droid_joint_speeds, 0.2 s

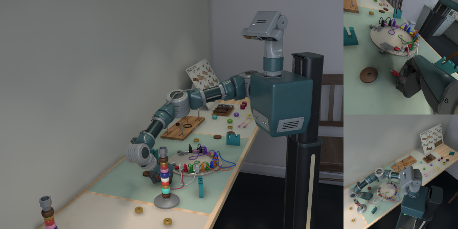R joints 83 3 -107 54 108 -109 -132, 516 -24 -4, 6 -29 -95, -99 -16 -1, 0, tips 18 37 106, 19 52 108, 6 43 74, -10 40 66, -22 39 60. Torso joints 624. Base. Camera 679 1215 699, -17 -93 -32, -98 20 -6

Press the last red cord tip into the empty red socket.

[0.00, 0.00, 0.00, 0.00, 0.00, 0.00, 0.00, 1.00, 0.001, 0.013, 0.001, 0.005, -0.016, -0.004, 0.000, 0.000, 0.000, 0.000, 0.000, 0.000, 0.000, 0.000, 0.000, 0.000, 0.000, 0.000, 0.00]
